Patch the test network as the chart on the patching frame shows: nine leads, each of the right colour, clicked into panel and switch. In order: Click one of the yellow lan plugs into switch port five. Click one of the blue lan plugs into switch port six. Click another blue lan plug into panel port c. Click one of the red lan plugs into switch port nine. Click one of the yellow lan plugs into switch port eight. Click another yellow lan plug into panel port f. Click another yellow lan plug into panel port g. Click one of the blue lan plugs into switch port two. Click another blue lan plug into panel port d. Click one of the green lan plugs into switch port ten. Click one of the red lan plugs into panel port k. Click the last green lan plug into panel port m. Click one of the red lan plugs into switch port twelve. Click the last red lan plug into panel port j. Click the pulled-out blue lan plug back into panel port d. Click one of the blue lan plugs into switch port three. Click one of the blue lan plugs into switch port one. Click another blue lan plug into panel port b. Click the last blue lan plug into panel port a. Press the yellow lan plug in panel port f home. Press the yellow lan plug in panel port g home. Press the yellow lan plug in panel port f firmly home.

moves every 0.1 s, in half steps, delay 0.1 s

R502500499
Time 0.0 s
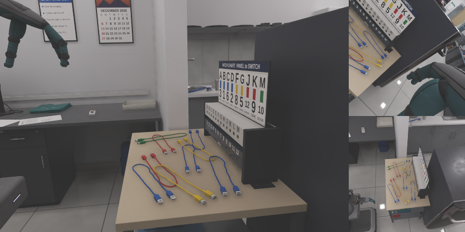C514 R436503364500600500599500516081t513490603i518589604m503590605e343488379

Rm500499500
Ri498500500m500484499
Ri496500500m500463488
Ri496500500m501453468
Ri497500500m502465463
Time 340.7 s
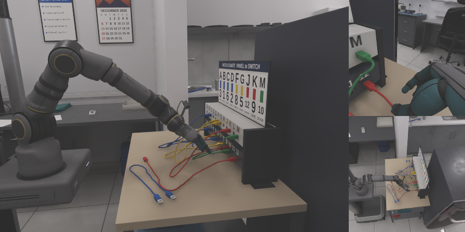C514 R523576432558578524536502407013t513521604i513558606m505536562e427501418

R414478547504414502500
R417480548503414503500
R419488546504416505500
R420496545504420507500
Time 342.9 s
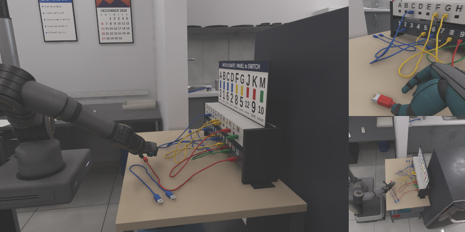C514 R472594461477576561594500535013t513521604i513558606m505536562e409516380

R491512532501496502500
R489516539501494502500
R489522536
R491526529
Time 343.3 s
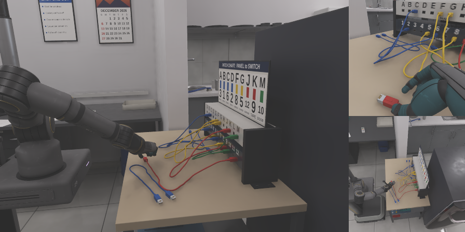C514 R471595465476575561593500537013t513521604i513558606m505536562e412517380

R493526519
R498522510
R498514504
hold
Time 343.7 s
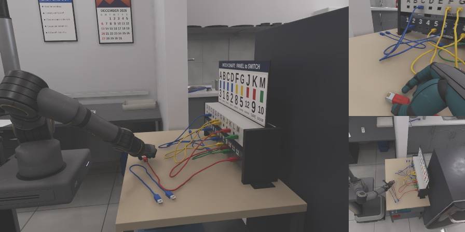C514 R470599468475575561593501538013t513521604i513558606m505536562e416520380

hold
hold
R502500499500498500500t500502500i500496499
Rt500504500i500494499
Ri500495500
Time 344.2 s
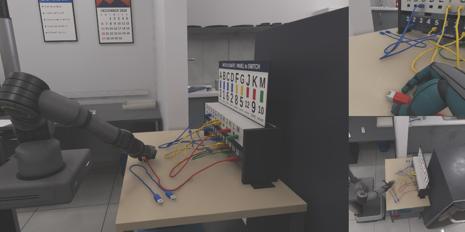C514 R470600469475575561593500538013t513522604i513557605m505536562e416521380

R500500497t500504500i500496500
Rt499503500i500496500
Rt499503500i500495500
Rt499500500i500499500
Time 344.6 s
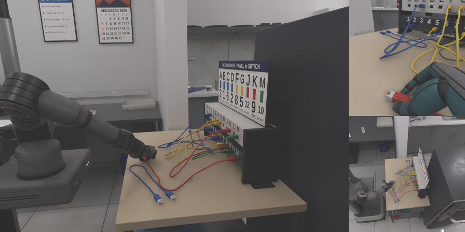C514 R470600468474575561592500539006t513526604i513551605m505536562e416521380

Rt500504499i501496499
Rt500508498i501492497m500500498
Rt501510497i502490496m500500497
R503496500t500508497i501493497
